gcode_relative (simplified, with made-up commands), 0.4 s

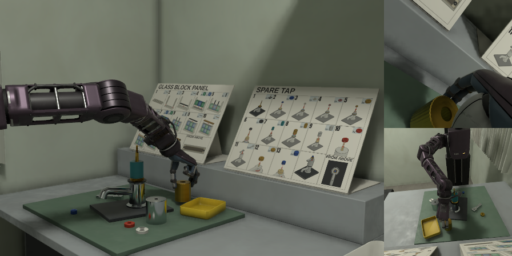R 691 -139 878, 0 0 -100, 98 -19 0, 41, tips 13 11 105, 20 65 105, 5 64 105, -9 36 47, -18 35 43. Camera -186 -1143 1202, 67 74 -11, 74 -67 1

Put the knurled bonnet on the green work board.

G91 G1 X-0.3 Y0.3 Z-10.5 A0.0 B0.0 C0.0 S43.6
M100 (thumb) -1.9 -25.6 4.2
M100 (index) 1.1 13.2 2.1
M100 (middle) 0.3 13.8 3.3
